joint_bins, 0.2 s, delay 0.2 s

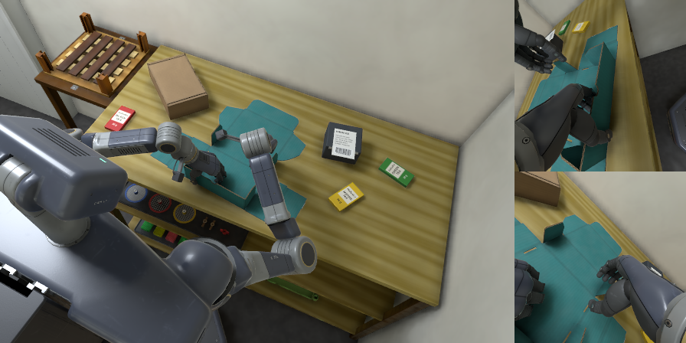R joints 32 55 -61 96 35 -90 32, 542 -121 99, -7 0 -100, 98 16 -7, 48, tips 15 15 125, 21 79 126, 4 78 125, -12 79 122, -27 81 109. L joints 31 55 -82 99 55 -71 3, 431 -1 22, -6 10 -99, -49 86 12, 54, tips 14 -12 124, 20 -82 125, 4 -81 125, -12 -81 122, -27 -83 109. Torso joints 544. Base. Camera -66 -346 1053, 50 18 -85, 43 -90 7

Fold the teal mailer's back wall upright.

111 137 134 106 118 107 158 128 128 128 128 128 128 128 128 128 128 128 128 128 128 128 128 128 128 128 128 128 128 128 139 128 128 128 128 129 128 128 128 128 128 128 128 128 128 128 128 128 128 128
